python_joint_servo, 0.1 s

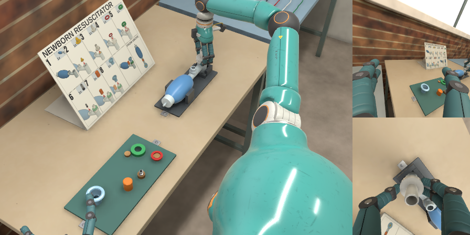R joints 60 113 -49 74 114 -81 -148, 409 -654 897, 0 -1 -100, -66 75 -1, 39, tips 0 -29 145, 12 28 146, -12 27 146. L joints 14 71 31 143 -109 31 -64, 467 215 1073, 77 -64 -7, -62 -77 15, 126, tips 0 75 145, 12 -74 147, -12 -74 147. Torso joints 378. Base. Camera 52 631 1919, 24 -66 -71, -94 -34 1
right.servo_j([1.039, 1.974, -0.857, 1.287, 1.987, -1.406, -2.580])
right.gripper.move(0.039)
right.move_thumb(0.000, -0.029, 0.145)
right.move_index(0.012, 0.028, 0.146)
right.move_middle(-0.012, 0.027, 0.146)
left.servo_j([0.250, 1.248, 0.534, 2.491, -1.898, 0.538, -1.109])
left.gripper.move(0.126)
left.move_thumb(0.000, 0.075, 0.145)
left.move_index(0.012, -0.074, 0.147)
left.move_middle(-0.012, -0.074, 0.147)
torso.move(0.378)
base.move(0.000, 0.000, 0.000)

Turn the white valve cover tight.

right.servo_j([1.023, 1.974, -0.843, 1.284, 1.989, -1.410, -2.163])
right.gripper.move(0.024)
right.move_thumb(0.000, -0.007, 0.138)
right.move_index(0.012, 0.010, 0.142)
right.move_middle(-0.012, 0.010, 0.141)
